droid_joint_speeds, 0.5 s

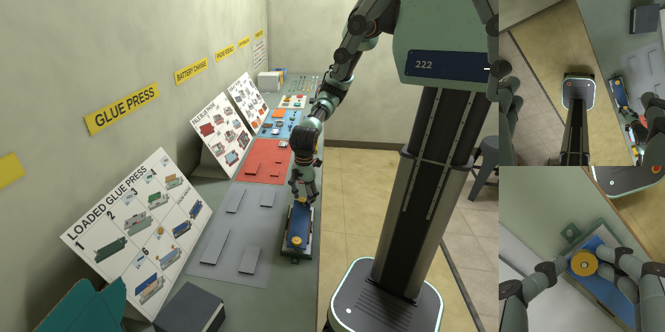R joints -31 26 118 22 -85 -64, 254 -324 60, -1 0 -100, 24 97 0, 32, tips 0 -25 145, 12 23 146, -12 25 147. L joints 105 -23 11 6 -114 115, 622 -15 590, 0 0 -100, 0 -100 0, 126, tips 0 75 145, 12 -74 147, -12 -74 147. Torso joints 870. Base. Camera 953 44 663, -65 -56 -51, -63 78 -5

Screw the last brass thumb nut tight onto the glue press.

[0.00, 0.00, 0.00, -0.01, -0.01, 0.54, 0.73, 0.000, 0.000, 0.000, 0.000, 0.000, 0.000, 0.000, 0.000, 0.000, 0.00, 0.00, 0.00, 0.00, 0.00, 0.00, 0.00, 0.000, 0.000, 0.000, 0.000, 0.000, 0.000, 0.000, 0.000, 0.000, 0.000, 0.000, 0.000, 0.000]
